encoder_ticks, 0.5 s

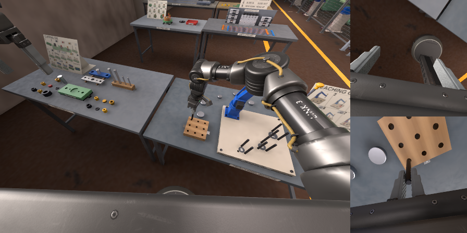R joints 92 4 -116 64 -67 13 93, 609 -100 102, 0 0 -100, -86 51 0, 11. L joints -12 144 21 104 -73 50 129, 420 436 491, 0 0 -100, 0 -100 0, 110. Torso joints 810. Base. Head 2 52. Camera 125 3 672, 61 2 -79, 3 -100 0
3093,2093,726,2778,1285,2191,3106,11,1910,3689,2286,3236,1221,2621,3518,110,810,0,0,2048,2068,2645

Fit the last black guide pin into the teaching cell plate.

3140,2269,736,3078,1291,2113,3111,0,1910,3686,2286,3238,1222,2619,3520,110,811,0,0,2048,2068,2645
